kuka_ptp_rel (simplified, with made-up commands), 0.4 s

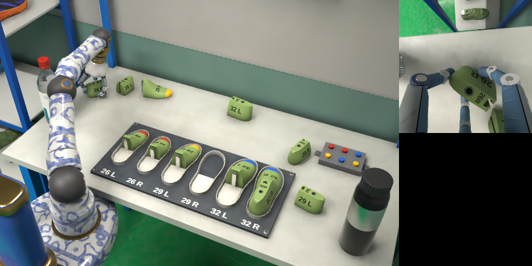R joints -42 64 -61 44 66 97 39, 599 298 27, -13 24 -96, 82 -52 -24, 51, tips 0 -31 146, 31 18 146, -30 16 146. Torso joints 506. Base. Camera -652 -771 1156, 69 32 -65, 42 -91 1

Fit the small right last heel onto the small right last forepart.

PTP_REL {A1 0.19, A2 -1.38, A3 -0.08, A4 -0.48, A5 -0.85, A6 1.45, A7 -0.01}
GRIP(34.6)
SET_middle({middle_x 0.6, middle_y 2.5, middle_z 0.9})
